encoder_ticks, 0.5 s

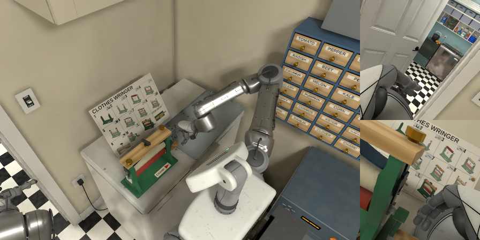R joints 102 88 -109 137 -132 46 -88, 491 -245 109, 10 17 -98, 99 4 10, 38, tips 14 24 134, 25 78 136, 7 77 136, -11 44 71. L joints 31 52 22 129 51 -93 98, 605 421 376, 62 -65 -44, -69 -72 7, 104, tips 9 10 133, 25 -112 135, 6 -113 135, -11 -113 131. Torso joints 678. Base. Camera -74 335 1124, 47 -49 -73, -71 -70 1
3212,3051,812,3602,544,2570,1045,38,14,24,134,25,78,136,7,77,136,-11,44,71,2398,2635,2298,3514,2633,985,3167,104,9,10,133,25,-112,135,6,-113,135,-11,-113,131,678,0,0,2048

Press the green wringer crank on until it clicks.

3212,3050,817,3607,543,2573,1050,37,14,24,134,25,77,136,7,78,135,-11,43,71,2398,2635,2297,3514,2633,985,3167,104,9,10,133,25,-112,135,6,-113,135,-11,-113,131,678,0,0,2048
